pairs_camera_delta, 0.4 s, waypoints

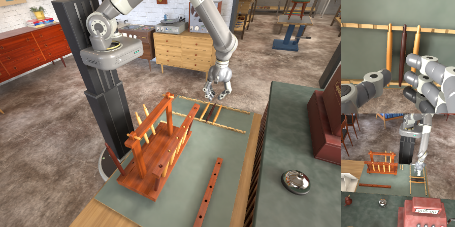R 244 -98 948, 2 76 65, -90 -27 34, 19, tips 0 -23 176, 30 21 178, 0 20 178, -30 20 178. Base. Camera 1500, -5 -77 -64

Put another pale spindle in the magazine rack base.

position x=+32 y=+60 z=+57 rotation rx=-0.7 ry=+0.9 rz=-0.3 grip=+1 thumb thumb_x=+0 thumb_y=-1 thumb_z=+0 index index_x=+0 index_y=+0 index_z=+0 middle middle_x=+0 middle_y=+0 middle_z=+0 ring ring_x=+0 ring_y=+1 ring_z=+0 | base forward=+0 left=+0 turn_left=+0.0
